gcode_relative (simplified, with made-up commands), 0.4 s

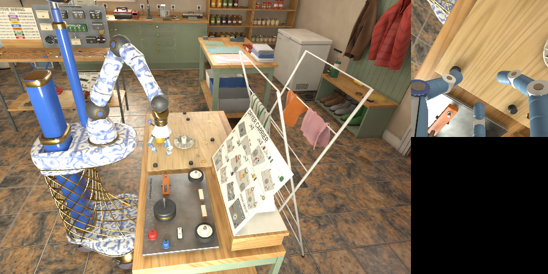R 368 -179 86, -1 1 -100, 99 11 -1, 57, tips 0 -36 147, 32 18 147, -32 18 146. Base. Camera 378 -1195 837, 16 81 -56, 98 -17 4

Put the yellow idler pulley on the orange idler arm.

G91 G1 X-6.8 Y115.2 Z-6.7 A-0.6 B-0.2 C4.5 S57.0
